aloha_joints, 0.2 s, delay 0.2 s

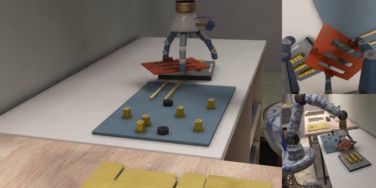R joints 5 18 -10 105 4 57 -53, 477 -98 75, 0 1 -100, 81 58 1, 142, tips 0 -96 138, 72 38 145, -72 38 145. Torso joints 461. Base. Camera 165 1185 395, 32 -90 -31, -94 -33 -3
[0.095, 0.314, -0.168, 1.833, 0.072, 1.002, -0.917, 1.00, 0.000, -0.096, 0.138, 0.072, 0.038, 0.145, -0.072, 0.038, 0.145, 0.461, 0.000, 0.000, 0.000]

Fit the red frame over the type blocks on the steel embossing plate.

[0.322, 0.427, -0.110, 1.658, 0.051, 1.063, -1.583, 0.99, 0.000, -0.096, 0.138, 0.058, 0.036, 0.149, -0.057, 0.035, 0.149, 0.461, 0.000, 0.000, 0.000]
